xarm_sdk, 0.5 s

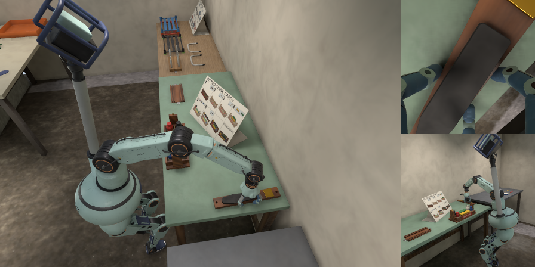R 513 -387 20, 0 -1 -100, -29 -96 1, 66, tips 0 -45 147, 33 21 146, -34 21 146. Base. Camera 35 -799 1139, 31 61 -73, 89 -46 -1
arm.set_servo_cartesian([513.3, -387.2, 20.2, 179.7, -0.3, -17.0])
arm.set_gripper_position(397)
arm.move_thumb(0.0, -44.8, 146.6)
arm.move_index(33.2, 20.9, 146.3)
arm.move_middle(-33.6, 21.2, 146.1)
base.move(0.0, 0.0, 0.0)

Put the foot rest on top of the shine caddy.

arm.set_servo_cartesian([505.4, -343.8, 115.4, 171.5, -15.3, -5.7])
arm.set_gripper_position(300)
arm.move_thumb(0.0, -34.7, 145.6)
arm.move_index(28.6, 12.8, 145.2)
arm.move_middle(-29.1, 13.9, 145.0)
base.move(-0.1, -0.1, 0.0)
